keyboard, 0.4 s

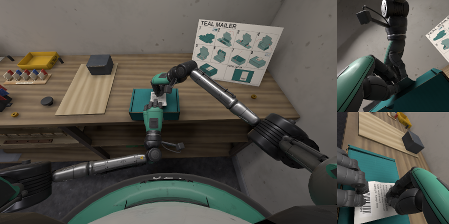R -47 492 444, -8 100 4, -87 -9 49, 0, tips 14 44 123, 21 51 126, 4 48 124, -12 51 121, -28 86 109. L -44 482 364, -2 45 89, -1 89 -45, 0, tips 15 -43 124, 21 -54 125, 4 -54 125, -12 -49 121, -27 -51 109. Base. Head -1 55. Camera 1437, 0 82 57, 100 0 0

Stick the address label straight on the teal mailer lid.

R> thumb 1 6 -4 index 0 -3 -2 middle 0 -1 -1 little 0 -2 0 L> r3 w1 thumb 0 11 4 index 1 -9 3 middle 0 -6 2
